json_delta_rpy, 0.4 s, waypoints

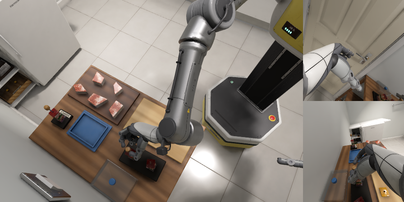R 874 -83 146, 71 5 -71, 8 -100 0, 12, tips 17 31 122, 18 71 124, 7 47 77, -11 44 69. L 582 283 240, 78 -51 -37, -55 -84 2, 104, tips 9 10 133, 25 -112 135, 7 -113 135, -11 -113 131. Camera 862 91 834, -22 -35 -91, -79 61 -5

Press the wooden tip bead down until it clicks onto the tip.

{"right": {"position": {"x": -0.4, "y": -3.1, "z": 11.2}, "rotation": {"roll": -0.1, "pitch": 0.5, "yaw": -0.2}, "thumb": {"thumb_x": 0.6, "thumb_y": 0.4, "thumb_z": 0.0}, "index": {"index_x": -1.0, "index_y": 0.1, "index_z": 0.0}, "middle": {"middle_x": 0.0, "middle_y": 0.0, "middle_z": 3.0}, "ring": {"ring_x": 0.7, "ring_y": -0.4, "ring_z": 1.8}}, "left": {"position": {"x": 0.0, "y": -0.4, "z": 0.1}, "rotation": {"roll": 0.1, "pitch": -0.1, "yaw": 0.0}}}
